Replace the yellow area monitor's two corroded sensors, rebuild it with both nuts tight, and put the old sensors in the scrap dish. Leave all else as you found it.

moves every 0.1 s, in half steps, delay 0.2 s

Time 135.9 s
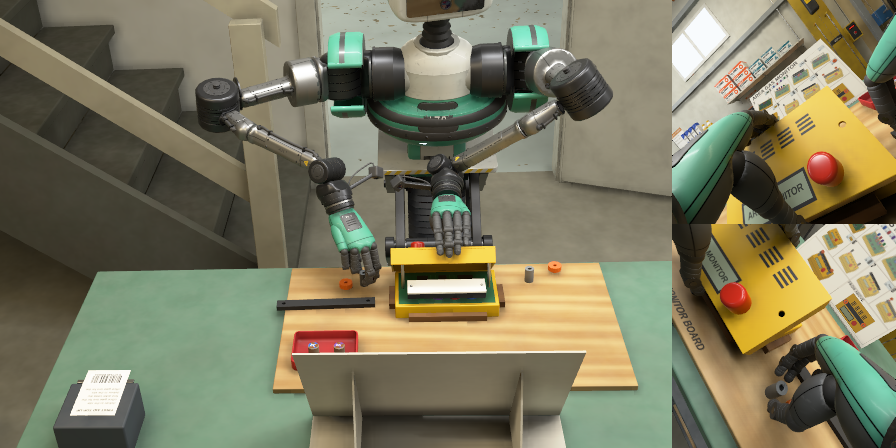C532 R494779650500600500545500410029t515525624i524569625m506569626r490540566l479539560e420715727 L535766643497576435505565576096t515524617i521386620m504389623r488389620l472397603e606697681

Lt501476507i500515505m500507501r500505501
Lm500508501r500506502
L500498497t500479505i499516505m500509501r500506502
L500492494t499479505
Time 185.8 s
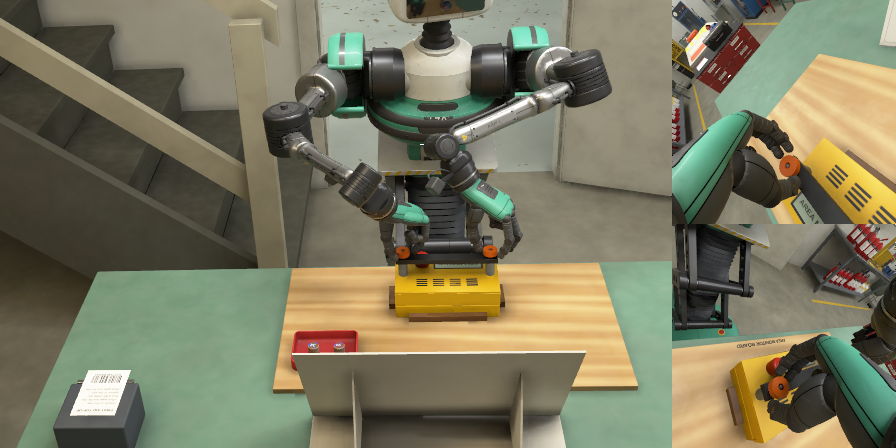C532 R513756635500600500576500565030t515524624i524569625m506569625r490540566l479539560e460714689 L557755632500600499407500538029t515476624i524432625m506431625r490459563l478460557e606691683

Lr500501501l500500501
L500502497m500500501r500501501
R501500499 Lr500501501l500501501
L501500501r500500501
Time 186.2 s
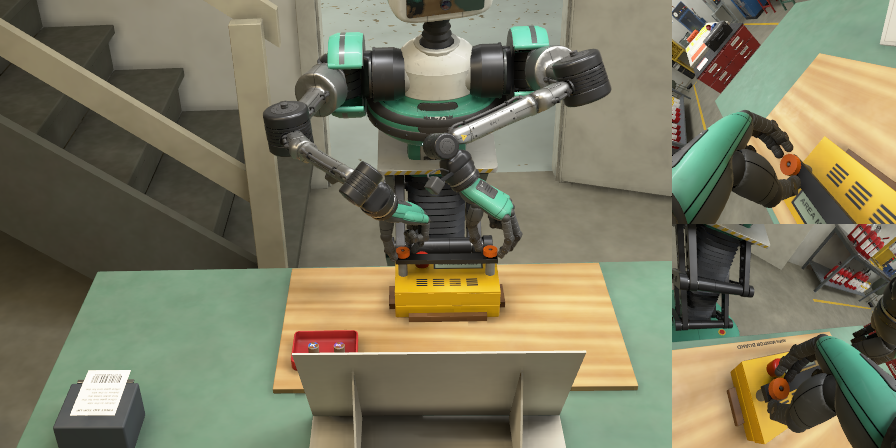C532 R513756635500600500576500565030t515524624i524569625m506569625r490540566l479539560e461713689 L557755632500600500407500538030t515476624i524431625m506431625r490459565l478460558e606691683

Lr500500501l501501501
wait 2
R499498501t500504500i500495500m500495500 Lt500495500i500504501m500506500
hold
R500498503499502499500t500504500i500495500m500495500 L500500500500502500500t500495500i500505500m500506500
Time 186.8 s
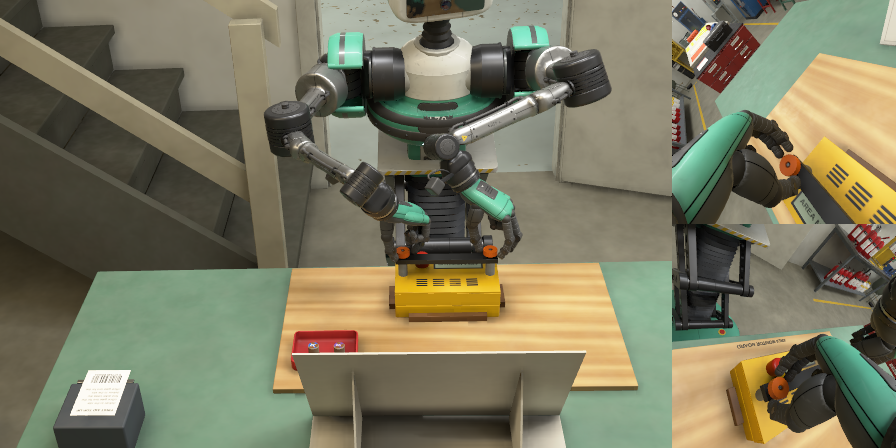C532 R513756635499600500576500565030t515524624i524569625m506569625r490540566l479539560e461713689 L557756632500600500407500538030t515475624i524431625m506431626r490460566l479461560e606692683

R501500501500512500500t500504500i500496500m500496500 L501500499500510500500t500497499i499502499m500501499
R500498500500552500500t500505499i500497499m500498499e446496525 L501500499500550500500t501488496i499505498m500504497r500500498l500500499e537484515
R499498499500594500500t502516495i499493497m500494497r500501498l501501498 L501498499500594500500t502479493i499508497m499508496r500500497l500500497
R497496500501614499500t503525491i498488495m499490495r500500497e397490561 L501496499499616499500t503473491i499511497m499511496r500500497l501500497e596488532
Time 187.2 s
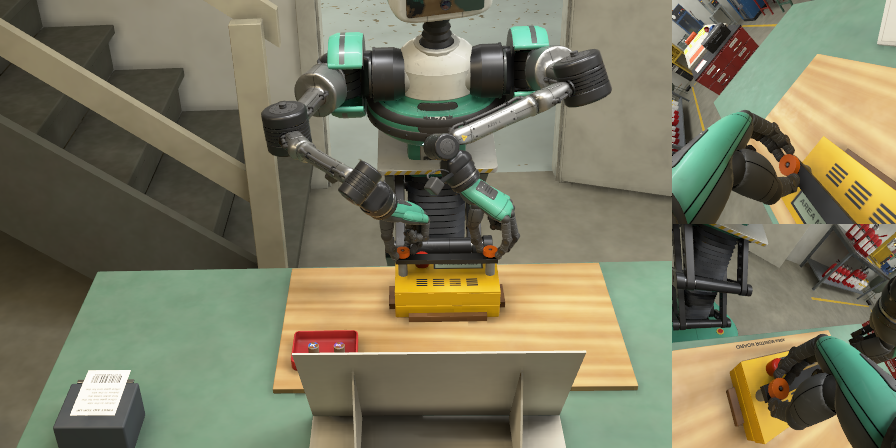C532 R514756635499600500581501559021t515527625i524564626m506563625r490540566l479539560e456713691 L557756632500600500411500545022t515473625i524436625m506436625r490460566l479461559e609690684

R499496499501614496500t504525490i497486495m499488494r500500497l501500497 L503496497499614499500t502472490i498511496m500511495r500500497
R500494500501584496500t504525491i497485495m499486494r500500497l500500497 L504496499499584501500r500500497l501499498
R500494500500550497500i497484495r500500497 L504496499499552501500i498511496m500511495r500500497l500500498e546502522
R501494499499534499500m500487495r500500497l500500498 L503496497499536501500r500500497l500500498
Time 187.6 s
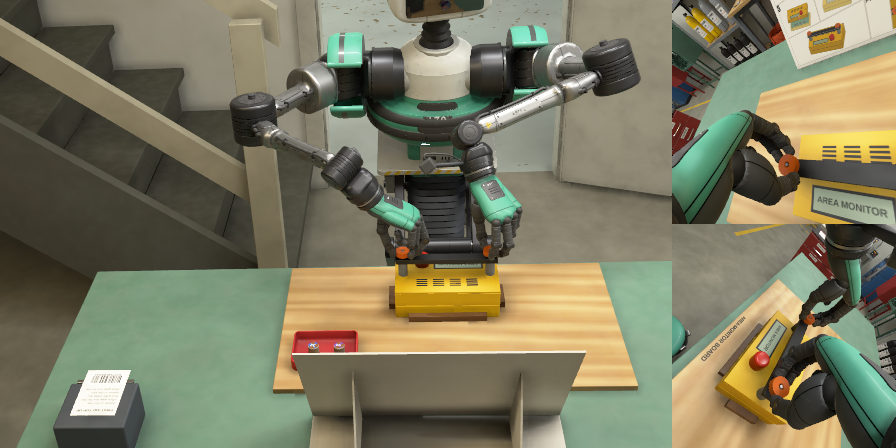C532 R513757636499600500599501484018t515531623i524564625m506563624r490540563l479539557e438711702 L557756633501600501469500595018t516471624i523438625m506438624r490460562l479461556e628690690

R500494500499532499500m500488495r500500497l501501498 L503496497499532499500r500500497l500500498
R501494501499532499500 L504496499500530500500
R500494500500530500500r500501497l500501498 L504496496499530501500r500499498l500499498
R500494500500530500500 L504498496499532501500
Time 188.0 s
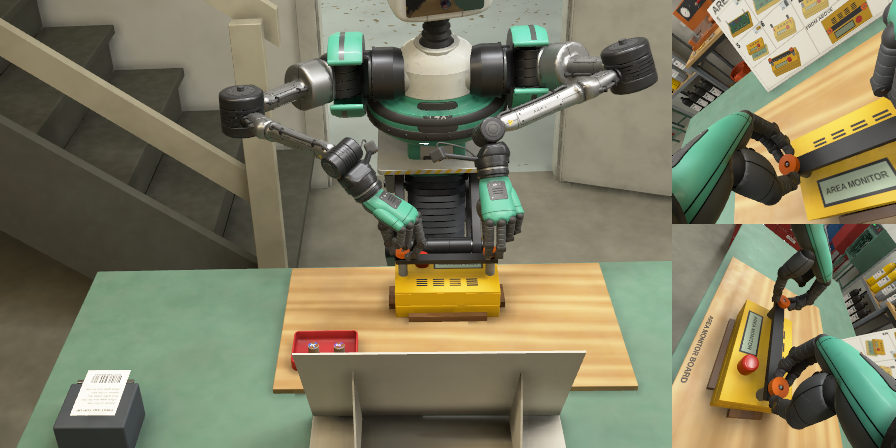C532 R513756635500600500591500458018t515530624i524564625m506563625r490540559l479540554e435709706 L557756633501600501496500600018t516471624i524438624m506438624r490460559l479460553e633691693

R501496501500542500500e491478511 L504498499500542500500
R501496501500564500500r499501499l500501498 L504498499500564500500t499472489m500510496r499499499l500499499e537518520
R501496501501580499500 L504498499500582500500
R501496501501586499500e513478493 L504498496499588501500
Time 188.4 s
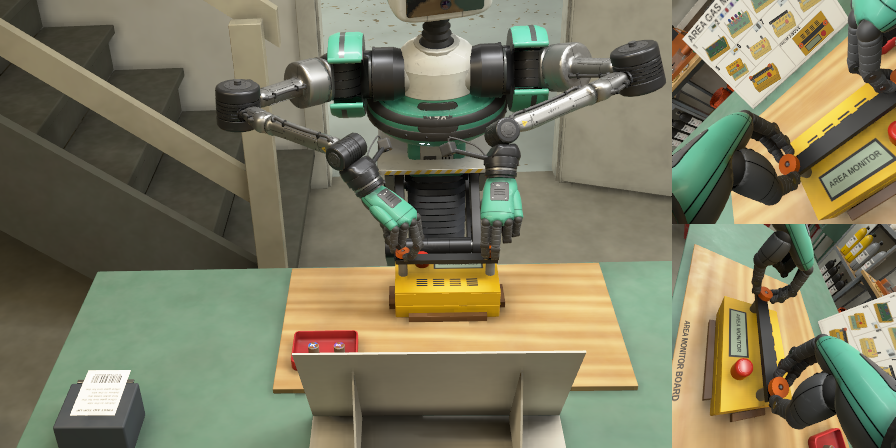C532 R513756635500600500578500438018t515530624i524564625m506562625r490541557l479541552e434706707 L557756633500600501519499598018t517471624i524438624m506438624r491459557l479459552e637693695

R501500501503586500500t502525491r500502499 L503498497499586501500t500474490r500498499
R501498501503586500500 L503498497499586501500
R501498501503592500500 L503498497501592501500e493562482
R501500501501598501500 L504498499501598501500
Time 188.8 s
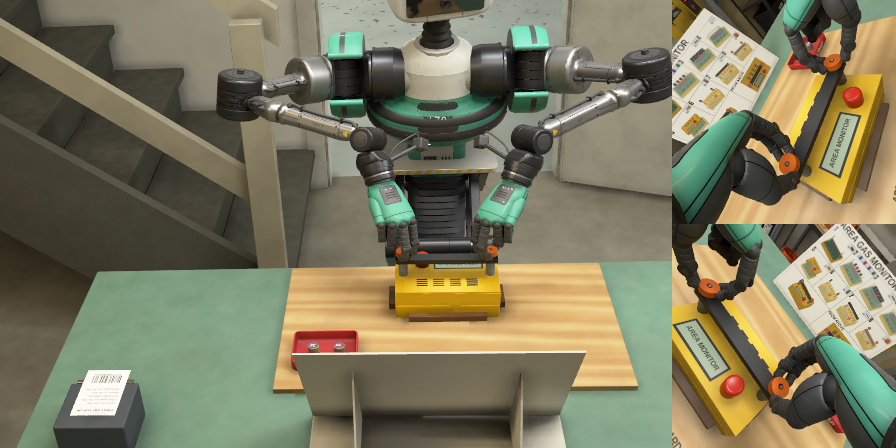C532 R513756635500600500520500402018t515530624i524564625m506562625r490543556l478542551e438700705 L557756633501600500578499563018t516470624i524437625m507437625r490457556l478459551e643702697

R501500501501604501500 L504498499501604501500
R501500501503612500500e590490449 L503498500501614501500
R501502501504618499500 L503498500501620501500t499476491i498515495m499514494
R501502501504620501500e605482462 L501500501501620501500e385504451
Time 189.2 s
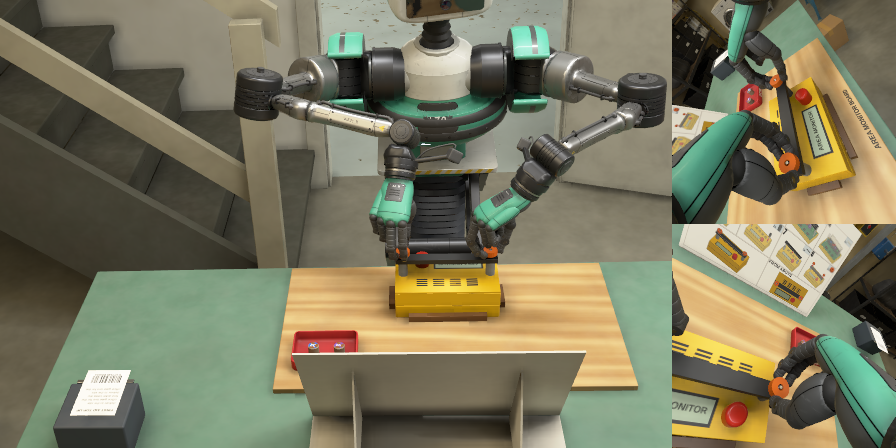C532 R513756635500600499449500414018t515530624i523563625m506562625r490543556l478542551e453697695 L557756632501600500600499495018t516469624i524436625m507436625r490457556l478459551e633712688

R501500504504594501500i498487495m500490495e588468478 L501498501501594501500
R501500504503548503500 L501498501501548501500
hold
hold
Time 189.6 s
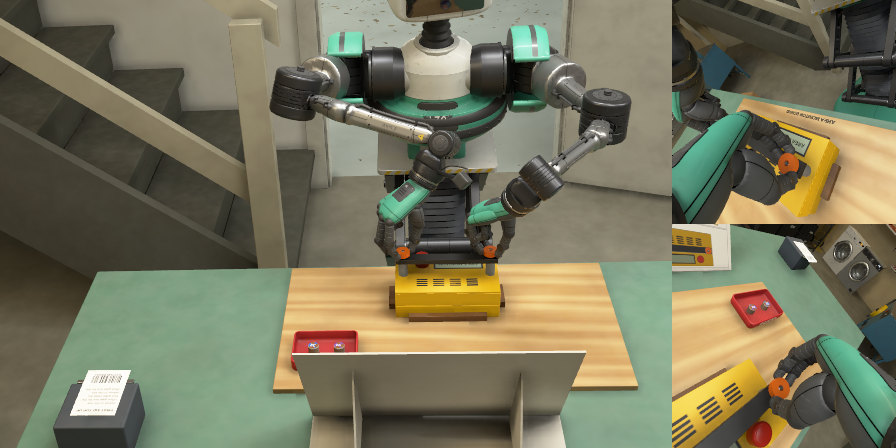C532 R513756635500600499404499470018t514530624i523563625m506562625r490543556l478542551e469693690 L557756632500600500570500428018t513469624i525437625m507436625r490457556l478459551e615712681

Lt504475491i497512496
R501500501t501514496i499493498m500494498 Lt502487496i498506498m499508497
Rt499500500i500499500m500499500e503486506 Lt500501500i501500500m500501500
R500498500500472500500t500499500i500501500m500501500e487468515 L500496500499472499500i501499500m500499500
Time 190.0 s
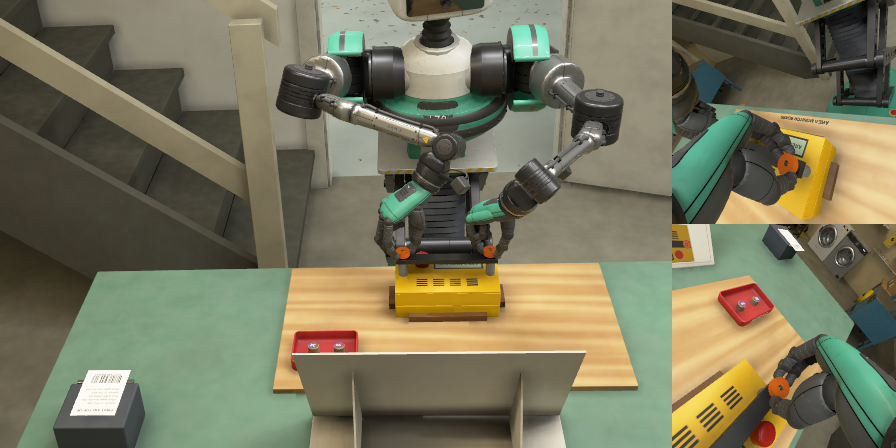C532 R513756635499600500404499472018t514530624i524563625m506562625r490543556l478542551e469694689 L557756632500600500568500427018t513470624i524437625m507436625r490457556l478459551e615712681

R500498500499424499500t500498500i500501500m500501500 L500498500499424499500t500501500i500499500m500498500e583500525
R501498501500392500500t500499500i500502500m500502500 L501498499500392500500t500501500i499498500m500498500
R500494500499382501500t500498500i500503500m500503500 L501494499500380500500t500503500i499498500m500498500
R500498500497386500500t500497500i500504500m500503500 L499496499499382501500t500504500i500498499m500498499e587474555
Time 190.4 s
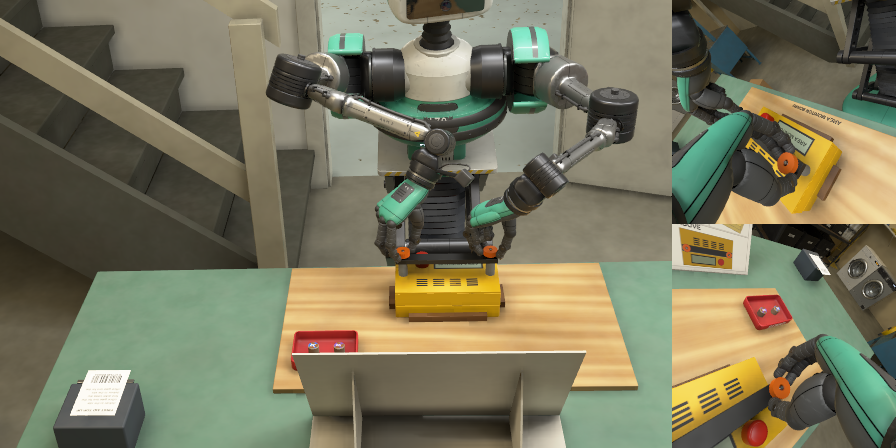C532 R513756635500600501427500432023t515527624i524566626m506565625r490543556l478542551e460689694 L557756632501600500594499466024t512471624i525434625m507432626r490457556l478459551e629712686

R499498499497396500500i500502500 L499498499499392501500i500499499m500498499
R497498500497402500500r500499502l500499501 L499498499499402501500m500499500e543454539
R497500500499408499500m500501500r500497503l500499503 L499500501499406501500
R497498497499412499500r500498507l501498506e453526532 L500498500499410501500
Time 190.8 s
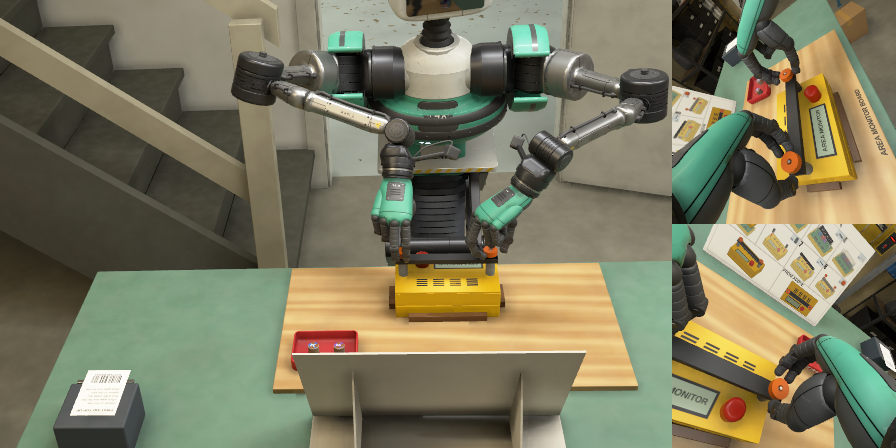C532 R513756635498600500498500400029t514524624i524569626m506568625r490543556l478541551e442692704 L557756632501600501590498544029t512475624i525432624m507430625r490457556l478459551e642705695

R499494496499412499500m501501500 L499494499497412503500t501500500i500500501r500501502l500501501
R497498497499414499500r500500503l500500502 L499498501499412501500t502500501i499500501r500503503l501503503e473456493
R497502497499416499500r500500502l500500502 L499500501500412500500i499500501r500501505l501502505
R499500496499414499500r500500502l500499502e499566484 L497498500499410499500r500501503l500501503
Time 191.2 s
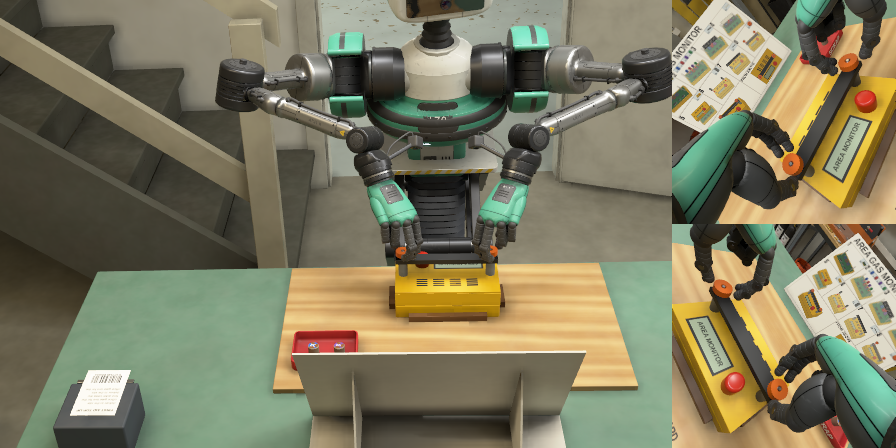C532 R514756636498600500560501420030t514524624i524569626m506569625r490541563l479540556e435698708 L557756632500600501544499590030t513475624i525431625m507430626r490458558l478460552e641696697

R497502497500408500500r500500502l501499503 L497502500499406499500t501500500i500499500r500500502l500500502e435472468
R497504500501402499500r500500502 L497502500500400500500r500500502l500500502
R500500500500392500500i500501500 L499498501501390499500r500500502e406482461
R503502503500384500500 L500500503501384499500r500500502l501500502
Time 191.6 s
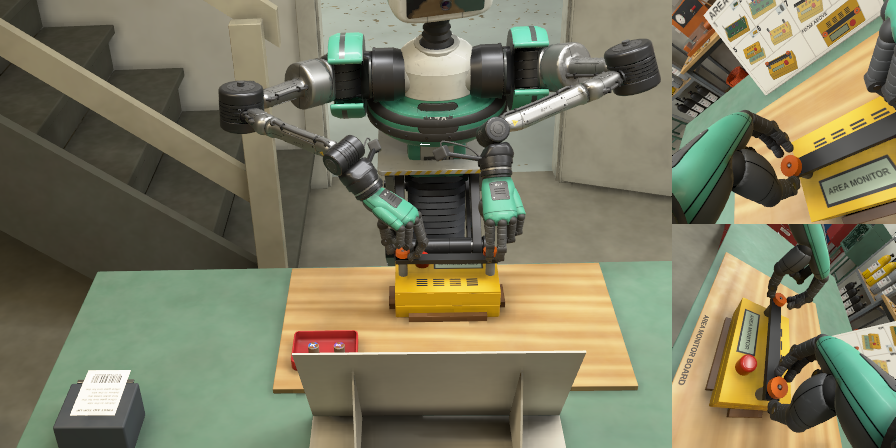C532 R513756635498600499595501467030t514524624i524569626m507569625r490541565l479539559e436707705 L557756632499600500486500599030t514476625i524431626m507430626r490459561l478461556e633691693

R504502501500380500500 L499502504501380499500r500500502e392506463
R504504501501390501500 L499502504504390499500t501499500r500500502l500500502e403504475
R503502503501434501500 L499500504503434497500
R501498504501476501500 L499498504501478499500r500501501
